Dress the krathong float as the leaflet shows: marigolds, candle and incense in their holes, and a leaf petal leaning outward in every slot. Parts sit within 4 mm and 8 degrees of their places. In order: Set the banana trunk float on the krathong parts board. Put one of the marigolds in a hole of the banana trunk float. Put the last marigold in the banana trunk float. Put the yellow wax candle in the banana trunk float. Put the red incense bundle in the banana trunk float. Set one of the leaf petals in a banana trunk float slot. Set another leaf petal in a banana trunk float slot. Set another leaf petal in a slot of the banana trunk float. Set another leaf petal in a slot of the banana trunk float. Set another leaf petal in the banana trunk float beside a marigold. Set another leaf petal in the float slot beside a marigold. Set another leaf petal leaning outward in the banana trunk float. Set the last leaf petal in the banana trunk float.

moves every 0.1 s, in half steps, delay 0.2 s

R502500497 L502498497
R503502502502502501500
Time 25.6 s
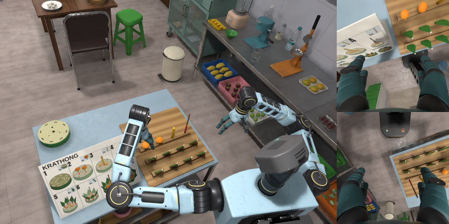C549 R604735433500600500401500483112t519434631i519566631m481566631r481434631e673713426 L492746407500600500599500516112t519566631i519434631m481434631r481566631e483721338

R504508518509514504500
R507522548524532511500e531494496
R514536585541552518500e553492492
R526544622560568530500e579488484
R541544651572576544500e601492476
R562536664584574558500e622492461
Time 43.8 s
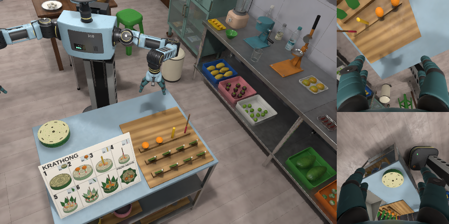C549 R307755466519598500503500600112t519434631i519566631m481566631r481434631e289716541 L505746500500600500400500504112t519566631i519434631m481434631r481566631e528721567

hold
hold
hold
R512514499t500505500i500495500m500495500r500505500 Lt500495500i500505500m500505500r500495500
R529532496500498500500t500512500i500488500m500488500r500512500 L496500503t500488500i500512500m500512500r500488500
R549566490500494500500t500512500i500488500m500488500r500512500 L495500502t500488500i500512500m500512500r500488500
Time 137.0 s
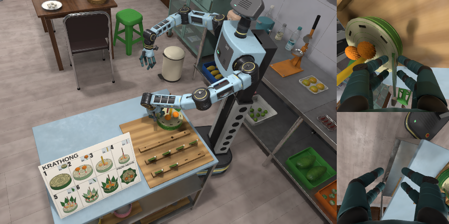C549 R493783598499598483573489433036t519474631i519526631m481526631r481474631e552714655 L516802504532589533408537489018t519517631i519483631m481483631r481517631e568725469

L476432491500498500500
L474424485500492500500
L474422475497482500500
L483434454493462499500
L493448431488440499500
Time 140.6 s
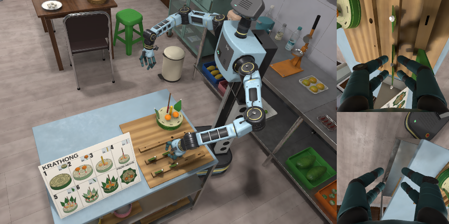C549 R493783597499598483573489433036t519474631i519526631m481526631r481474631e552714655 L536791431468590531542543420017t519517631i519483631m481483631r481517631e622709428

L487560526t500497499i500504499m500503499r500497499
L485570529t500494498i500509497m500509497r500491497e459526511
L485566529t500503501i500497502m500497502r500503502
L489554524
L495534516i500495502
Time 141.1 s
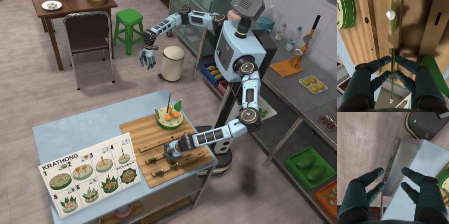C549 R493783597499598483573489433036t519474631i519526631m481526631r481474631e552714655 L533802436468589531542543420004t519511629i519490629m481490629r481510629e615713430

hold
hold
hold
hold
Lt500496500i500505500m500505500r500495500
hold
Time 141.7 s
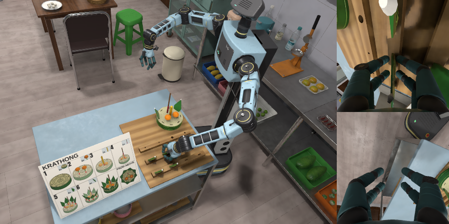C549 R493783597499598483573489433036t519474631i519526631m481526631r481474631e552714655 L532807438468589531542543420013t519515631i519485631m481486631r481514631e613715431

Lt500495500i500505500m500505500r500495500
Lt500495500i500505500m500505500r500495500
Lt500498500i500505500m500503500r500495500
Lt500497499i500506498m500506498r500495498
Lt500491495i500515492m500515492r500486492
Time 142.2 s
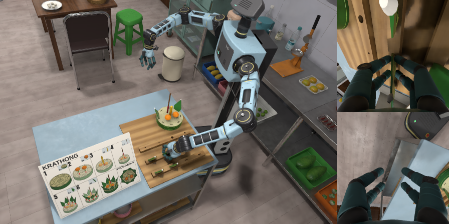C549 R493783597499598483573489433036t519474631i519526631m481526631r481474631e552714655 L532807438468589531542543420003t519510631i519490632m481490632r481509632e613715431

Lt500485492i500523486m500524486r500478486
Lt500484491i500524485m500525485r500476485
Lt500485492m500524486r500477486
Lr500477487
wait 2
L503482500
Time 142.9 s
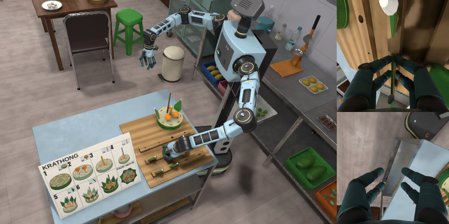C549 R493783597499598483573489433036t519474631i519526631m481526631r481474631e552714655 L532807438468589531542543420000t519508630i519492631m481492631r481508630e613715431

L503466500
L503448500
L500440503498504499500
L494438521494516498500
L485438544488534499500
L475438577481556498500
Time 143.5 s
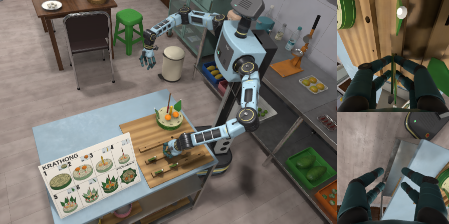C549 R493783597499598483573489433036t519474631i519526631m481526631r481474631e552714655 L532799438468590531542542420000t519508630i519492631m481492631r481508630e616711429

L468438602474574497500
L465440618472588496500
L468444625472596496500
L471446627477600497500
L472446629478600498500
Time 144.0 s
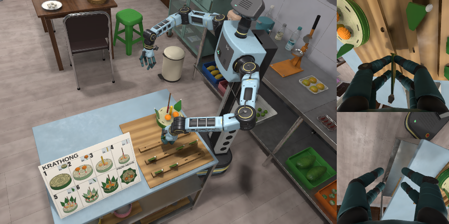C549 R493783597499598483573489433036t519474631i519526631m481526631r481474631e552714655 L527786455484595527502528404000t519508630i519492631m481492631r481508630e606710431

L477448629481602498500e398488549
L478450631484602495500
L478456631486604492500
L477462632490602490500
L474474633492602484500
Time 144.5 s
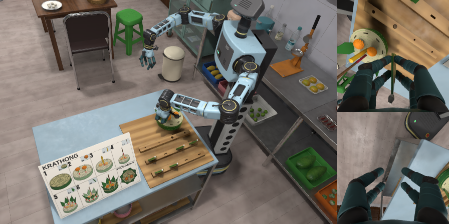C549 R493783597499598483573489433036t519474631i519526631m481526631r481474631e552714655 L521776481503598518436516425000t519508630i519492631m481492631r481508630e586708441

L473486631495600481500
L476510624497600478500
L483532612500600474500
L498560590505602474500
L512578568511600476500
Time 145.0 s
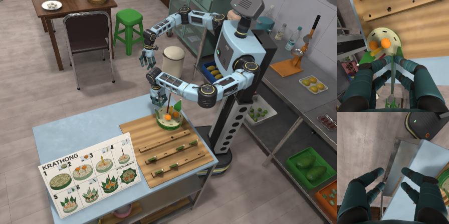C549 R493783598499598483573489433036t519474631i519526631m481526631r481474631e552714655 L515773507525597503404525486000t519508630i519492631m481492631r481508630e564709468

L526588544515590481500
L530586526515576484500
L527574511512554491500
L518558504507534495500
L510536500504516498500
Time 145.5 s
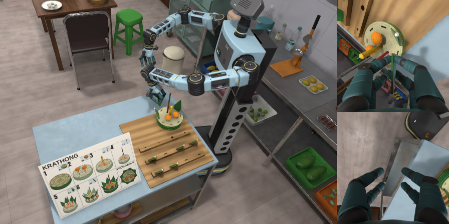C549 R493783598499598483573489433036t519474631i519526631m481526631r481474631e552714655 L518789519538592490421539548000t519508630i519492631m481492631r481508630e561718487

hold
hold
hold
hold
hold
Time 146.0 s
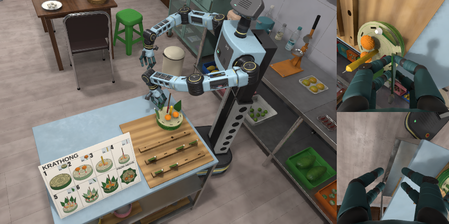C549 R493783598499598483573489433036t519474631i519526631m481526631r481474631e552714655 L520795520539591488427539557000t519508630i519492631m481492631r481508630e561720489

hold
L504498495
Lt499486494
hold
L505500497
hold
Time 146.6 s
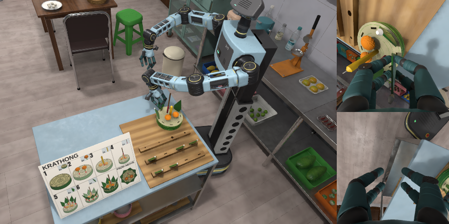C549 R493783598499598483573489433036t519474631i519526631m481526631r481474631e552714655 L520795520539591488427539557000t519508630i519492631m481492631r481508630e561720488

hold
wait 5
L503502500500502503500
L503506500502502504500
L503510500
L504512498
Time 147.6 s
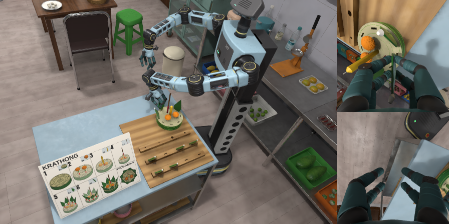C549 R493783598499598483573489433036t519474631i519526631m481526631r481474631e552714655 L520795520538592488427538557000t519508630i519492631m481492631r481508630e561720488

L502514497
L502514497
L504514498
L504514498
L504514498
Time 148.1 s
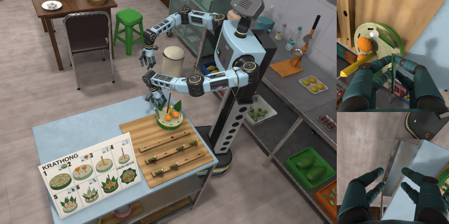C549 R493783598499598483573489433036t519474631i519526631m481526631r481474631e552714655 L520798519537592488427537558000t519508630i519492631m481492631r481508630e561721489

L504512498
L503512500
L503510500
hold
L504502498
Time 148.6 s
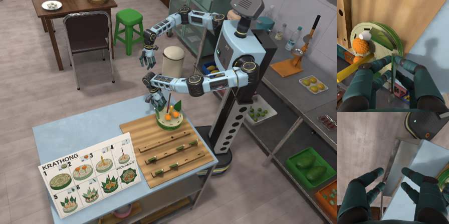C549 R493783598499598483573489433036t519474631i519526631m481526631r481474631e552714655 L520801520537592488427537558000t519508630i519492631m481492631r481508630e562723491

hold
hold
hold
Lt500490495i500517491m500518491r500484492
Lt500497499i500505498m500505498r500495498
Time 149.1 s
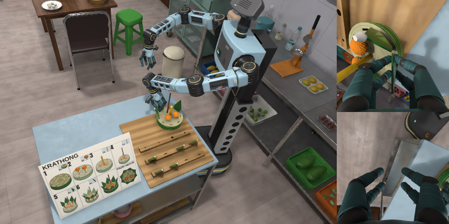C549 R493783598499598483573489433036t519474631i519526631m481526631r481474631e552714655 L520802519537592488427537558000t519508630i519492631m481492631r481508630e562723491

Lt500501500i500499500m500499500r500501500
Lt500503500i500497500m500496500r500503500
Lt500505500i500495500m500494500r500505500
Lt500508500i500493500m500492500r500508500
Lt500505500m500494500r500506500
Lm500497500
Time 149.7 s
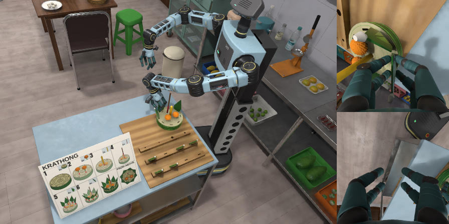C549 R493783598499598483573489433036t519474631i519526631m481526631r481474631e552714655 L520802519537592488427537558009t519513631i519488631m481487631r481512631e562723491

L503494500
L498478503
L489460507
L483440512
L479428511500496503500
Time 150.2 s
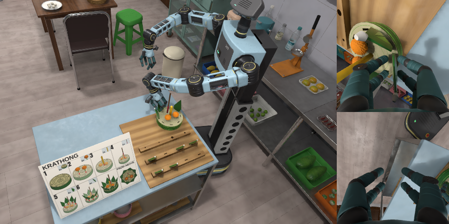C549 R493783598499598483573489433036t519474631i519526631m481526631r481474631e552714655 L519800520537592488427537558018t519517631i519483631m481483631r481517631e561722491

L477424507501484508500
L475422496500466516500
L477424477503442522500
L482430452500424526500
L494446421497408526500
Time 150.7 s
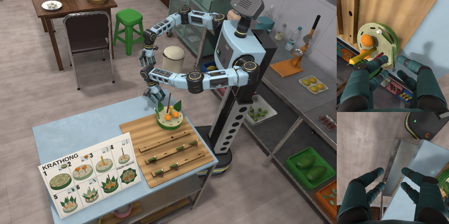C549 R493783598499598482573489433036t519474631i519526631m481526631r481474631e552714655 L514786522533594492419532549018t519517631i519483631m481483631r481517631e560714485

L505464394494400521500
L519484370492396517500
L527496356491398511500
L536506348489400507500
L542510344489404504500
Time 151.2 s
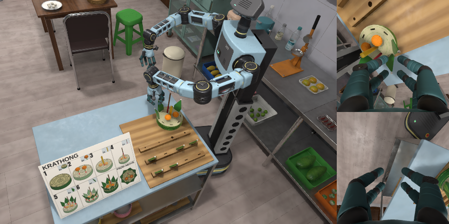C549 R493783598499598482573489433036t519474631i519526631m481526631r481474631e552714655 L513777503516599505402517486018t519517631i519483631m481483631r481517631e570710458

L547510344492406504500
L549506345496408505500
L552500344501408506500
L555494347505408507500
L557488351512408507500
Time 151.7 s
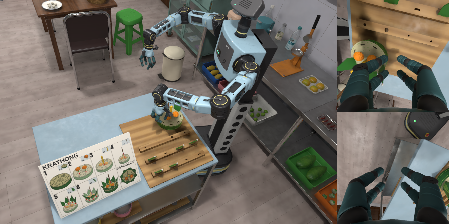C549 R493783597499598483573489433036t519474631i519526631m481526631r481474631e552714655 L521779471507599508434511426018t519517631i519483631m481483631r481517631e590709438

L560488353518410509500
L561496355524412511500
L566508356526414513500
L568526360528416512500
L565538366530422511500
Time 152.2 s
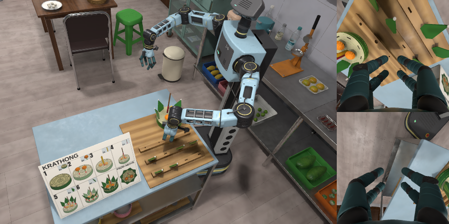C549 R493783597499598483573489433036t519474631i519526631m481526631r481474631e552714655 L533778441491598520491519402018t519517631i519483631m481483631r481517631e615706429

L559550381530432511500
L550552402525444510500
L535550433517460508500
L521542461509476505500
L510528485504488501500
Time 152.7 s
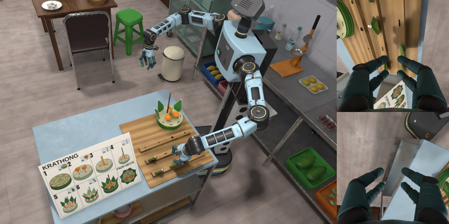C549 R493783597498598483573489433036t519474631i519526631m481526631r481474631e552714655 L544787416471591531537540416018t519517631i519483631m481483631r481517631e625706428

hold
L502502501500498500500
L503498502
hold
hold
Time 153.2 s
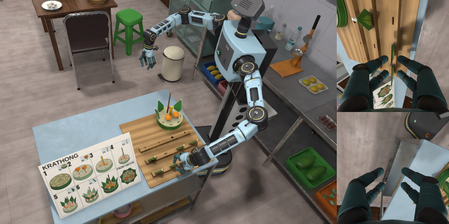C549 R493783597499598483573489433036t519474631i519526631m481526631r481474631e552714655 L546791412468589531543543421018t519517631i519483631m481483631r481517631e624707428

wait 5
L500498503
L501498506
hold
hold
hold
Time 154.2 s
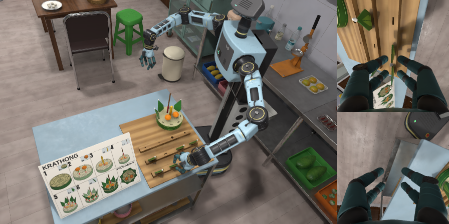C549 R493783597499598483573489433036t519474631i519526631m481526631r481474631e552714655 L546791413468589531543543420018t519517631i519483631m481483631r481517631e624707428

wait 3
L497516510t500499500i500504499m500504499r500497499
L491536518t500493498i500512496m500512496r500489496
L486558527t500498500i500505499m500505499r500496499e463518504
L484570530t500492498i500512496m500512496r500488496e463522509
L485564529t500500501i500501500m500500501r500500501
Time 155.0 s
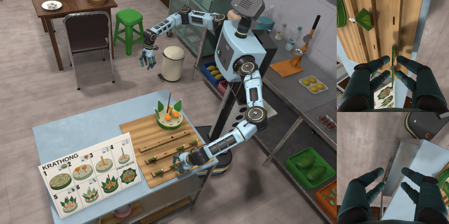C549 R493783597498598483573489433036t519474631i519526631m481526631r481474631e552714655 L545796415468589531543543421007t519513630i519490629m481490629r481511629e622709428

L489554524t500502501i500495502m500494502r500505502
L496536515i500492503m500491503r500508503
Li500493502
Li500497501m500498501r500502501
hold
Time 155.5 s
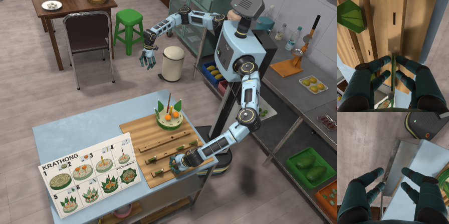C549 R493783597499598483573489433036t519474631i519526631m481526631r481474631e552714655 L542807419468589531543543421012t519514631i519486631m481485631r481515631e616713430

hold
Lt500496500i500505500m500506500r500495500
L500498503
Lt500496500i500505500m500506500r500495500
Lt500496501i500505500m500506500r500495500
Lt500500501i500505500m500501499r500495500
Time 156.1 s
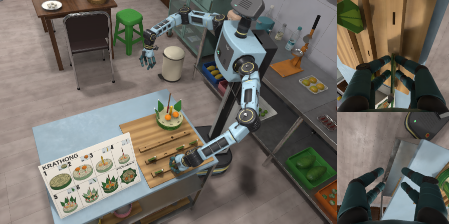C549 R493783597499598483573489433036t519474631i519526631m481526631r481474631e552714655 L542807419468589531543543420005t519511631i519489631m481490632r481511631e616713430

Lt500497499i500505498m500506498r500495498
Lt500491495i500514493m500516492r500486493
Lt500485491i500522487m500525486r500478487
Lt500484491i500524485m500526484r500476485
Lm500525485
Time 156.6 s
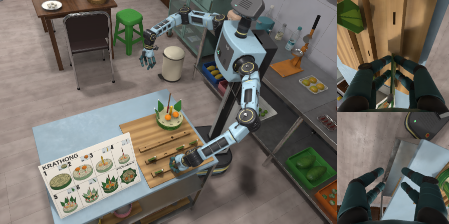C549 R493783597499598483573489433036t519474631i519526631m481526631r481474631e552714655 L542807419468589531543543420001t519509630i519492631m481492631r481508631e616713430

Li500523486r500477486
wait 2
L503482500
L503464500
L503446500
L501436506499504502500
L491434524495518503500
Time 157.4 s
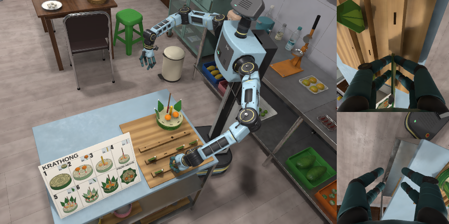C549 R493783597499598483573489433036t519474631i519526631m481526631r481474631e552714655 L542804419468590531543543420000t519508630i519492631m481492631r481508631e618711429

L477436548488534506500
L461440581478556508500
L447444609474572510500
L438448627469584511500
L436452633467590512500
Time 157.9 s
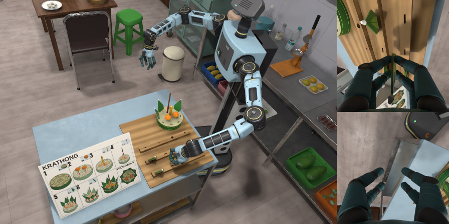C549 R493783597499598483573489433036t519474631i519526631m481526631r481474631e552714655 L538791427471591530524537410000t519508630i519492631m481492631r481508631e620707428

L435454634466592511500
L435454634466594511500
L439456635464594507500e400498530
L445456635463594504500e389490540
L449456636466594501500
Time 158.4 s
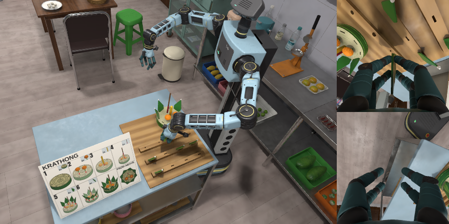C549 R493783597499598483573489433036t519474631i519526631m481526631r481474631e552714655 L524781454482596523460514409000t519508630i519492631m481492631r481508631e606708431

L456456636466596498500
L466458639468596492500
L476458639469598488500
L488462641472598483500
L495466642476598479500
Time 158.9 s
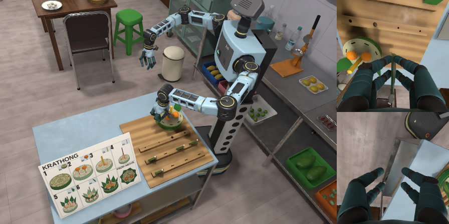C549 R493783597499598483573489433036t519474631i519526631m481526631r481474631e552714655 L514773482494600506411497455000t519508630i519492631m481492631r481508631e582705444

L506472640480598474500
L515480636482600471500
L524490631485602468500
L533500623489602466500
L545520604491604463500
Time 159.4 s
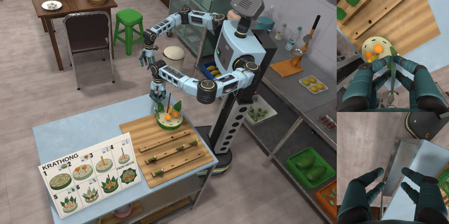C549 R493783598499598483573489433036t519474631i519526631m481526631r481474631e552714655 L514767510510599489404512524000t519508630i519492631m481492631r481508631e564702467

L555542585496604463500
L565570554497602465500
L570592527499598469500t499486493
L566606504501582476500
L556606491501564483500
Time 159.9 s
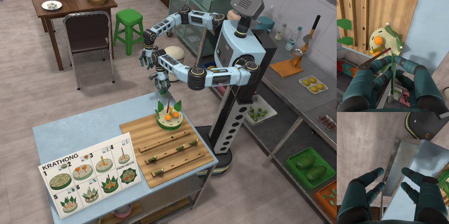C549 R493783598499598483573489433036t519474631i519526631m481526631r481474631e552714655 L524774529521594471451535580000t519508630i519492631m481492631r481508631e559707486

L540590488500540490500
L524568489501522496500
L512540494
hold
hold
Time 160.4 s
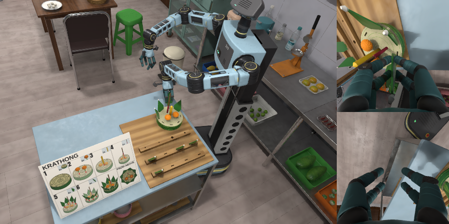C549 R493783598499598483573489433036t519474631i519526631m481526631r481474631e552714655 L533793528518591464488539591000t519508630i519492631m481492631r481508631e560715487

hold
hold
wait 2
L504500495
hold
hold
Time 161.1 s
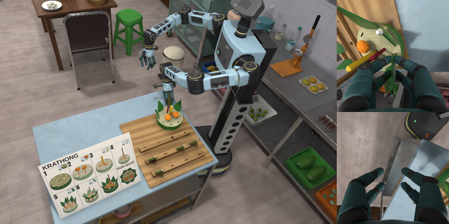C549 R493783598499598483573489433036t519474631i519526631m481526631r481474631e552714655 L533795528518592464488538592000t519508630i519492631m481492631r481508631e560716486

L502498497500500497500
hold
hold
hold
hold
